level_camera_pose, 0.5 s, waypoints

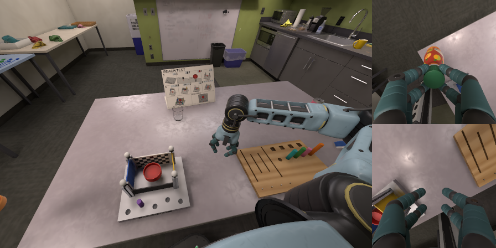R 156 477 328, -1 100 0, 91 1 -41, 30, tips 18 -23 131, 19 23 131, -19 23 131, -19 -23 131. L -612 286 109, 0 100 0, 28 0 96, 16, tips 19 16 130, 19 -16 130, -19 -13 130, -19 12 130. Base. Camera 1432, 0 71 71, 100 0 0
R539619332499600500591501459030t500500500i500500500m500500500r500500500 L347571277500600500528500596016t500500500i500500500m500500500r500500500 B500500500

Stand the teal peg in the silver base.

R593621344500600500579500438030m500499500 L347571277500600500528500596000t499475487i507536475m508528483r508471482
